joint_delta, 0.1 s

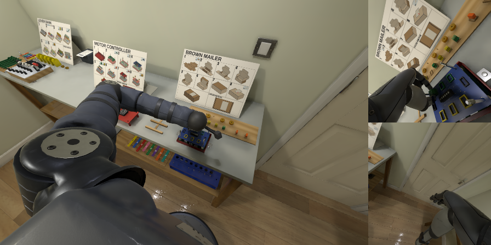R joints -8 65 54 127 79 -105 16, 357 -452 331, 0 0 -100, 100 0 0, 96, tips 15 -12 123, 21 106 124, 4 106 125, -13 107 122, -28 104 102. L joints 60 54 -88 119 24 -93 76, 474 293 60, -9 37 -93, -97 -24 0, 6, tips 15 -33 124, 16 -61 125, 7 -45 62, -10 -43 56, -22 -42 51. Torso joints 735. Base. Head 38 50. Camera 110 47 622, 50 40 -77, 62 -78 0

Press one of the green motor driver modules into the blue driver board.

R500499501500500500500500 L530508496515527492497499t500500500i500501500m500500500r500500500l501500500 B500500500 E499500
